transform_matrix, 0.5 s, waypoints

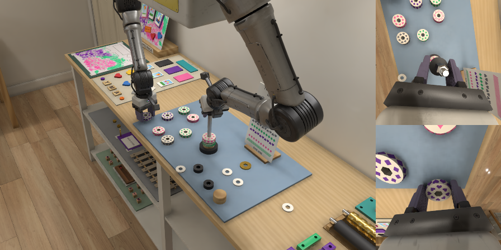R 0 -315 831, 0 0 -100, 98 18 0, 51. L -105 2 989, -21 -57 -79, -94 34 0, 36. Camera 592 902 1737, -45 -68 -58, -83 55 0
right matrix: -0.181 0.984 -0.002 0.000 0.984 0.181 -0.003 -0.315 -0.003 -0.002 -1.000 0.831; gripper: 0.051
left matrix: -0.268 -0.940 -0.209 -0.105 -0.747 0.340 -0.571 0.002 0.608 0.004 -0.794 0.989; gripper: 0.036

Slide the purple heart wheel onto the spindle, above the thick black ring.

right matrix: -0.189 0.982 0.002 -0.010 0.982 0.189 0.003 -0.283 0.002 0.003 -1.000 0.884; gripper: 0.049
left matrix: -0.230 -0.941 -0.250 -0.104 -0.644 0.339 -0.686 0.002 0.730 0.003 -0.683 0.923; gripper: 0.032
